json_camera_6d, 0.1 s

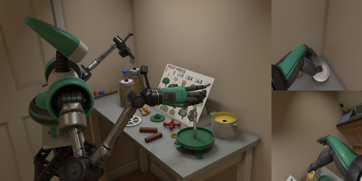R 202 -12 1105, 61 -19 77, 79 10 -60, 96, tips 15 -12 123, 21 106 124, 4 106 125, -13 107 122, -28 104 102. L -30 -245 2137, 58 65 50, 39 32 -86, 19, tips 15 -23 124, 15 -69 125, 6 -45 63, -10 -43 56, -22 -42 51. Base. Camera 820, -8 -93 -36
{"right": {"position": [0.202, -0.012, 1.105], "rotation": [-0.042, -0.976, -0.212, 0.793, 0.097, -0.601], "gripper": 0.096, "thumb": [0.015, -0.012, 0.123], "index": [0.021, 0.106, 0.124], "middle": [0.004, 0.106, 0.125], "ring": [-0.013, 0.107, 0.122], "little": [-0.028, 0.104, 0.102]}, "left": {"position": [-0.030, -0.245, 2.137], "rotation": [0.715, -0.696, 0.072, 0.394, 0.315, -0.863], "gripper": 0.019, "thumb": [0.015, -0.023, 0.124], "index": [0.015, -0.069, 0.125], "middle": [0.006, -0.045, 0.063], "ring": [-0.010, -0.043, 0.056], "little": [-0.022, -0.042, 0.051]}, "base": [0.000, 0.000, 0.000]}

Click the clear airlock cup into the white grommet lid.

{"right": {"position": [0.201, -0.012, 1.104], "rotation": [-0.043, -0.976, -0.213, 0.794, 0.096, -0.601], "gripper": 0.096, "thumb": [0.015, -0.012, 0.123], "index": [0.021, 0.106, 0.124], "middle": [0.004, 0.106, 0.125], "ring": [-0.013, 0.107, 0.122], "little": [-0.028, 0.104, 0.102]}, "left": {"position": [-0.022, -0.235, 2.140], "rotation": [0.711, -0.700, 0.066, 0.391, 0.316, -0.864], "gripper": 0.004, "thumb": [0.016, -0.035, 0.122], "index": [0.017, -0.058, 0.123], "middle": [0.006, -0.045, 0.063], "ring": [-0.010, -0.043, 0.056], "little": [-0.022, -0.042, 0.051]}, "base": [0.000, 0.000, 0.000]}
